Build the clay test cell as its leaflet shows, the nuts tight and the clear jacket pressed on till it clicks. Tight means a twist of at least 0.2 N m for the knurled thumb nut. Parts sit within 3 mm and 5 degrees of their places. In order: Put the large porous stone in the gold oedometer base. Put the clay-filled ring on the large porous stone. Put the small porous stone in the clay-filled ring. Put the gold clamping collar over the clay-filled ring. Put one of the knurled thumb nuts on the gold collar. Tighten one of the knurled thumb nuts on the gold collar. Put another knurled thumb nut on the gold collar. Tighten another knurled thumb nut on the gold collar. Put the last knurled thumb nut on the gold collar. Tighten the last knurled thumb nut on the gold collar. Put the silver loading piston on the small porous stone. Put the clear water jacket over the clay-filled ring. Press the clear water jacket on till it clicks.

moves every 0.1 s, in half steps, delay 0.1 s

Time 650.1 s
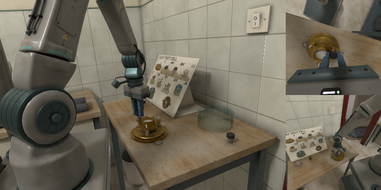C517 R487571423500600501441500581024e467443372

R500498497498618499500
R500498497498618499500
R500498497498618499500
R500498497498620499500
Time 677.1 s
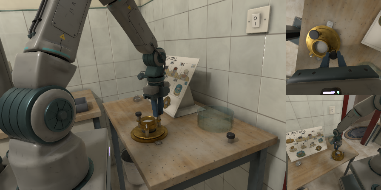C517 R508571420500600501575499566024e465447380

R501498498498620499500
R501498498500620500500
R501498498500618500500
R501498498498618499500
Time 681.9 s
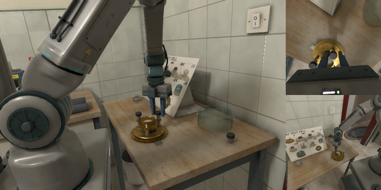C517 R508571420500600500584500445033e501454354

hold
hold
hold
R500500500500508500500
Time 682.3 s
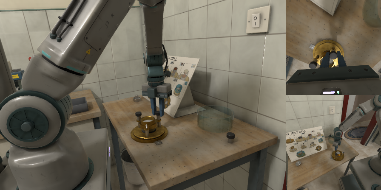C517 R508571420500600500584500446024e501454354

R500500500500548500492
R500500500500592500500
R500500500500614500500
R500500500500620500500
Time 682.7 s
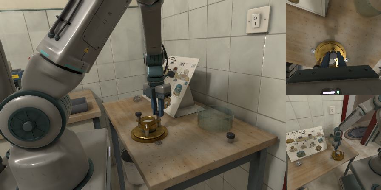C517 R508571420500600500561500421024e498453356

R501500498498620499500
R501500498498618499500
R501500498498618499500
R501500498498618499500
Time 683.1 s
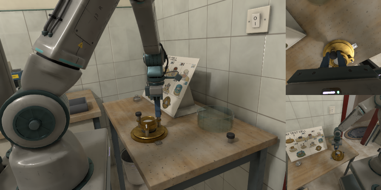C517 R508571420500600501480501402024e490449361

R501500498498620499500
R501500498498620499500
R500500497497618500500
R500500497497618500500
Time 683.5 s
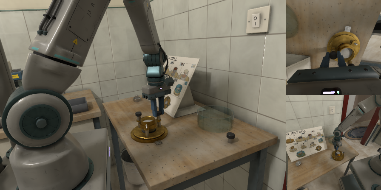C517 R508571420500600501412501452024e484447366

R500500497497618500500
R500500497497620500500
R500500497497620500500
R500500497497618500500
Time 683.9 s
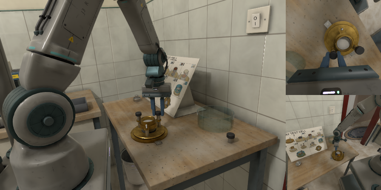C517 R508571420500600501407500536024e478446370

R500498497498618499500
R500498497498618499500
R500498497498618499500
R500498497498618499500
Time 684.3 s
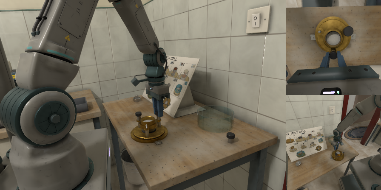C517 R508571420500600501466499594024e472446374

R500498497498620499500
R500498497497620500500
R500498497497618500500
R500498497498618499500
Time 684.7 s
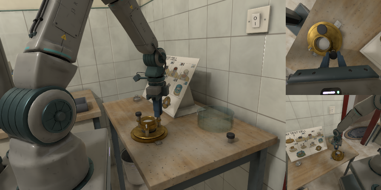C517 R508571420500600501550499587024e467447379

R501498498498618499500
R501498498498618499500
R501498498498620499500
R501498498498620499500
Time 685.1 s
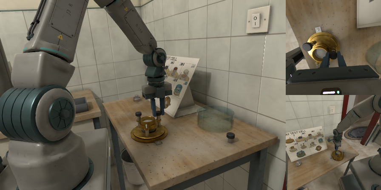C517 R508572420500600501598500519024e461448383

R501498498498618499500e462514531
R501498498498610499500
R503498500498570499500
R503498500498528499500
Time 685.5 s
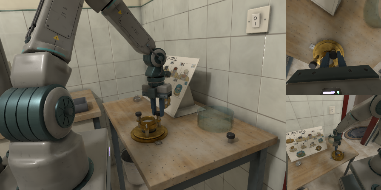C517 R508572420500600501579501439024e454450389

hold
hold
R503498500498498499510
R503498500498498499509
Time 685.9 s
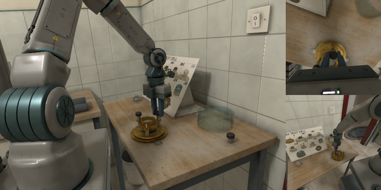C517 R508572420500600500571501429024e453451390

R501498498
hold
R498500499500492500500
R500500500500452500500
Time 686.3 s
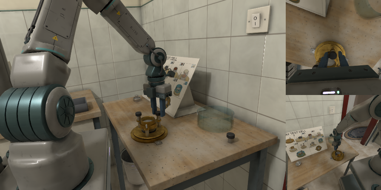C517 R508571420500600500571500430033e453451390

R500500500500408500500
R501500498502384501500
R498500499500382503500
R498500499499382502500
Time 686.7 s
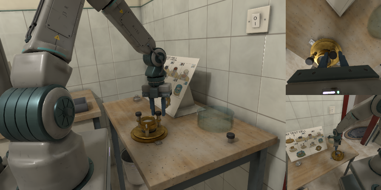C517 R508571420500600500597500477033e457449386

R500500500500380500500
R500500500502380501500
R501500498502382501500
R500500500502382501500
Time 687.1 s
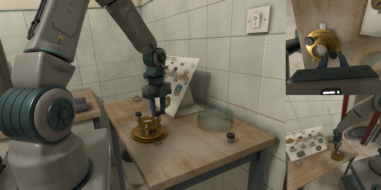C517 R508571420500600500580500560033e464447381

R500498500500382500500
R500498500499382502500
R500500500499382502500
R500502500502380501500
